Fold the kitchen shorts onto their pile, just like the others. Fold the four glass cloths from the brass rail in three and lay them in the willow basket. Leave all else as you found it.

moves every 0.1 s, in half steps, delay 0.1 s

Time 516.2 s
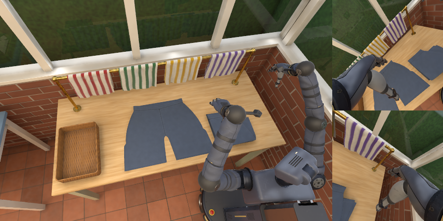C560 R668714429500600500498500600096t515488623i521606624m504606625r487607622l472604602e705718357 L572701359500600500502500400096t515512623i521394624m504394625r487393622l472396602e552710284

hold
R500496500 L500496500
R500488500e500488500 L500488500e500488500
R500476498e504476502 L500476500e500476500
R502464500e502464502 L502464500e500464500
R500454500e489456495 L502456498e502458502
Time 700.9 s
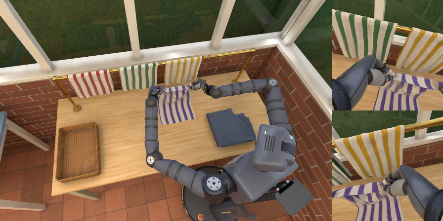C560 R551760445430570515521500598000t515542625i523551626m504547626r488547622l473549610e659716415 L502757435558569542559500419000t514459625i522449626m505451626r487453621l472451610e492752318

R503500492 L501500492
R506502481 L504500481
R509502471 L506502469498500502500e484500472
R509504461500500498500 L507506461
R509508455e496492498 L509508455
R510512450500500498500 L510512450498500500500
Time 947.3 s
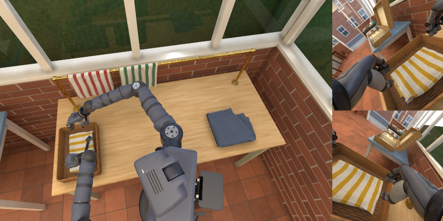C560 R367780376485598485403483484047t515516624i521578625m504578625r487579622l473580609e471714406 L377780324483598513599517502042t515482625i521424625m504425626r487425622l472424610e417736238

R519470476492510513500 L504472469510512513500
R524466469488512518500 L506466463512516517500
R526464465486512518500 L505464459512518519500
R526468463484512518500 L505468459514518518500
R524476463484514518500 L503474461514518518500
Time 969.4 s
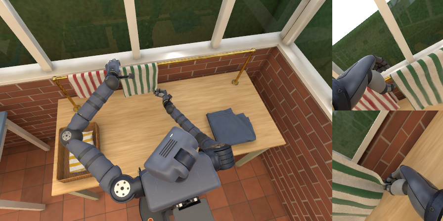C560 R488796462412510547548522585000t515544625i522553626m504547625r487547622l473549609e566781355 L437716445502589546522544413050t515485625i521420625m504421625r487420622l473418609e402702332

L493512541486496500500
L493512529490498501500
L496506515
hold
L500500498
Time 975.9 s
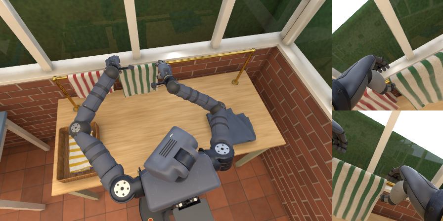C560 R493718447470580553488442581050t515514624i521579625m504579625r488580621l473582609e581733389 L436719451501592539523538410050t515485625i521420625m504421625r487420622l473418609e408701338

R487478540484502484500
R488494548478502488500
R488506552479502490500e463462509
R490512550483504492500
R493512539487504495500
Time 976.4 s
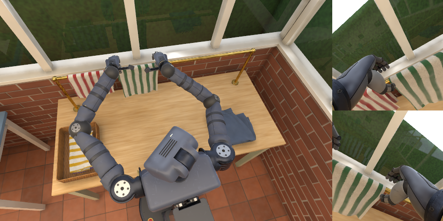C560 R490717460482591537484460590050t515514624i521579625m504579625r488580621l473582609e570722392 L436719451501592539523537410050t515485625i521420625m504421625r487420622l473418609e408701338

R495510527492502497500
R498506514
R500502504500500500500
hold
hold
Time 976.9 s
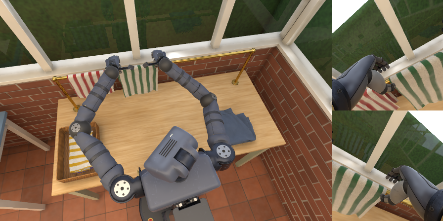C560 R490719463483592534484463591050t515514624i521579625m504579625r488580621l473582609e567721392 L436719451501592539523537410050t515485625i521420625m504421625r487420622l473418609e408701338

R500504502t500504500i500496500m500496500r500496500l500497500 L502502500t500497500i500504500m500503500r500504500l500504500
R498506502t500505500i500498500m500499500 L502506502t500495499i500502500m500501500
R498510502t500503500i500497500m500497500r500497500l500498500 L504510503t500497500i500503500m500503500r500503500l500503500
R498512502t500504500i500498500l500499500 L504514503t500495500i500502500m500501500e502498502
R498516502t501510499i500494500m500497500 L504516503t500490499i500506500m500503500
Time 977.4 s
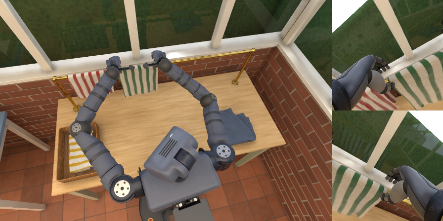C560 R489721463483592535484463591042t515519624i521576625m504576625r488576621l473579609e567722392 L437721452501592539523537410041t516480624i521424625m504424625r487424622l473421609e408701339

R498518502t500499500i500499500m500499500 L502516504t499501500i500501500m500501500
R498518504t500497500i500501500 L501520506
R499518506m500501500 L499520506
R499518506 L499516506
R499516506 L499514506
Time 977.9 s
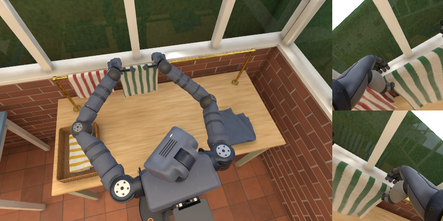C560 R489726465482592534484463591042t515518624i521576625m504576625r488576621l473579609e567725392 L437726453501592539523537410042t514482624i521425625m504425625r487424622l473421609e409703339

R498510504 L498512504
R498506504 L498508504
R500504502
hold
hold
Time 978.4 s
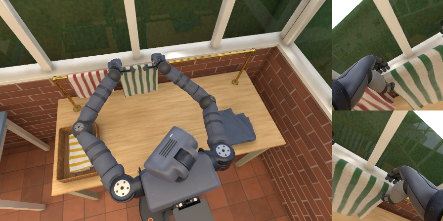C560 R489727466483592535484463591043t515518624i521576625m504576625r488576621l473579609e567726392 L437727454501592539523537410042t514482624i521425625m504425625r487424622l473421609e409704340

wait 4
L502498500
hold
hold
hold
Rt500505500i500495500m500495500r500495500l500496500 Lt501495500i500505500m500504500r500505500l500505500
hold
Rl500496500 Li500505500m500504500r500506500l500505500
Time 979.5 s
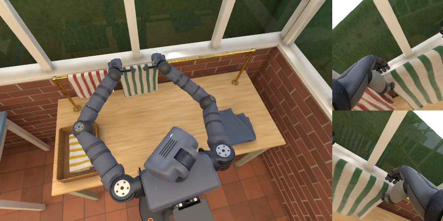C560 R489727465483592535484463591038t515520624i521573625m504573625r488574621l472576609e567726392 L437727454501592539523537410038t515480624i521427625m504427625r487426622l473424609e410704340

Rt500504500i500495500m500495500r500496500l500496500 Lt500496500i500505500m500504500r500506500l500505500
Rr500496500l500496500 Lt500496500i500505500m500504500r500506500l500505500
Rt500503500i500495500m500495500r500496500l500495500 Lt500496500i500505500m500504500r500506500l500505500
Rt500504500i500495500m500495500r500496500l500495500 L500500498t500496500i500505500m500504500r500506500l500505500
Ri500495500m500495500r500496500l500495500 Lt500496500i500505500m500504500r500506500l500505500
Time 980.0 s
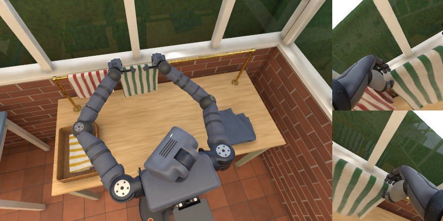C560 R489727466483592535484463591025t515526624i521565625m504566625r488567621l472569609e567726392 L437727454501592539523538410024t515473624i521435625m504433625r487435622l472432609e410704340

Rt500504500i500495500m500495500r500496500l500495500 Lt500496500i500505500m500504500r500507499l500505500
Rt500504500i500495500m500494500r500496500l500495500 Lt500495500i500506500m500505500r500502499l500505500
Rt500505500i500494500r500496500l500494500 Li500507500m500505500l500505500
Rt500505500i500493499m500498499r500496500l500494500 Lt500493500i500509499m500506500r501500499l500505500
Rt500507500i500495499r499500500l500494500 Lt500492499i500504498m500507499l500505500
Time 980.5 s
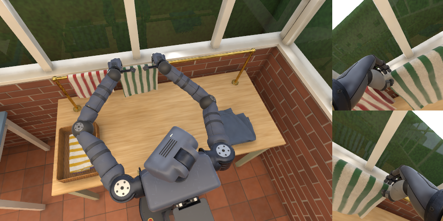C560 R489727466482592535484462591021t515528625i521563627m504564627r488562622l472562609e567725392 L437727454501592539523538410020t515471625i521437627m504435626r487437622l472440609e409704340

Rt500505499i500494498m500495498r500499500l500495500 Lt500494498i500508497m500504498r500501500l500505500
Rt501511497i499491497m500493498 Lt501487496i500512497m500506497r500501500l500504500
Rt501516495i499487497m500491498 Lt501485496i499513497m501507497
Rt501518494i499487496m500491497r500497499 Lt501484496i499513497r500502499
Rl500499500 L500508500t501486497i499511497
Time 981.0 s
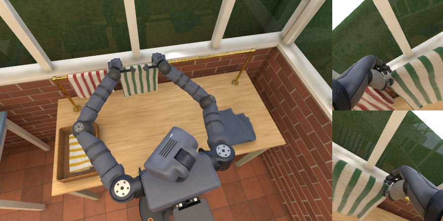C560 R489726465482592535484462591018t515530625i521563627m504564627r488562622l472556609e567725392 L437726454501592539523538410017t515470625i521440627m504436626r487438622l472446609e409704340

Rt501512497i499489497m500493498r500498499 Lt501489497i499510497m500506498r500501500
Rt501507498i500492498m500495498
hold
hold
R498514504 Lr500501500
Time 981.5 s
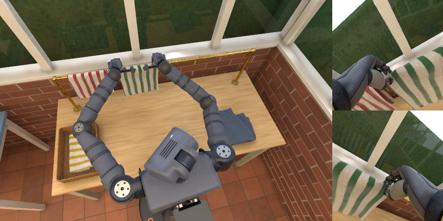C560 R489725465482592535484462591012t515533624i521559626m504562626r488560621l472555609e567725392 L437726454501592540523538411014t515467624i521440627m504437626r487439622l472446609e409704340

R498512504 L498510502
R498510502 L498508502
R498508502 L498506502
R500506500 L500506500r500501500
R500504500 L500504500
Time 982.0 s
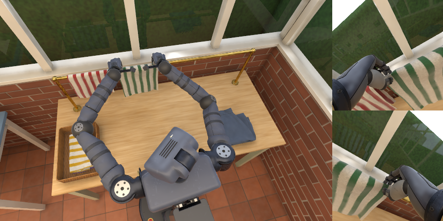C560 R489725465482592535484462591012t515533623i521558626m504562626r488560621l472555609e567725392 L437725454501592539523538410010t515466624i521442626m504438626r487440622l472446609e409703340

R500504500t500505499 L498506500
R500504500t500505499i499496498m500496499 L500504500r500501500
R500502500t500506499i499495499m500496499 L500502498
R500502500t501507498i500495498
R500500500t501507498m500495499 L500502500t500496499i500506498r500501500
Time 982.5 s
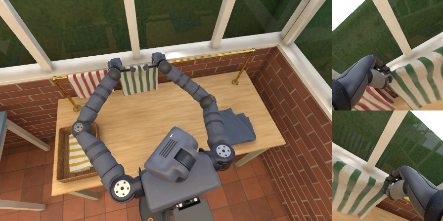C560 R489725465482592535484462591005t515537623i521555625m504560625r488560621l472555609e567725392 L437725453501592539523538410003t516461623i521445626m504441625r487441622l472446609e409703339

Rt501509497i500494498m500495498l501499500 L500500500t500495499
R500500500t501509497 Lt500493498i500507497m500502499r500501500
Lt501492497i500507497m500503499r500501500l500501500
Rm501495499 Lt501491497i499508497r500502499
Ri499494498
